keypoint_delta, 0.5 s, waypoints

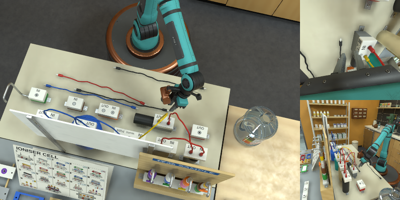R 191 1601 526, -34 91 -25, 15 -21 -97, 27. Base. Camera 2494, 5 94 33, 100 -5 0

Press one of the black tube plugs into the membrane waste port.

R426527509613516524586523523 B500500500
